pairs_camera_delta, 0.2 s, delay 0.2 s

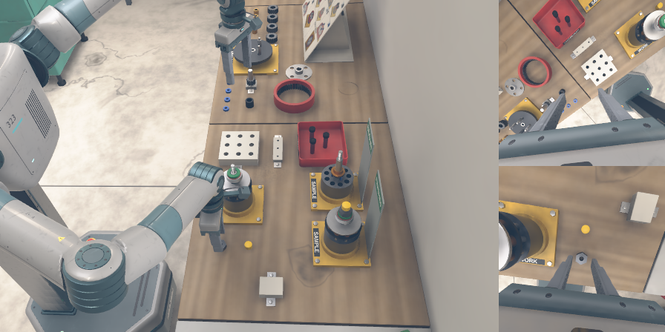R -83 199 1227, 7 65 76, -6 76 -65, 46. L -31 -287 1366, 6 65 76, -55 65 -52, 80. Base. Camera 1094, -6 -65 -76

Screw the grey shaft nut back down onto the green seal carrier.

R: position x=+1 y=+7 z=+9 rotation rx=+0.0 ry=+0.1 rz=-0.1 | L: position x=+0 y=+0 z=+0 rotation rx=-0.1 ry=+0.0 rz=+0.0 | base forward=+0 left=+0 turn_left=+0.0
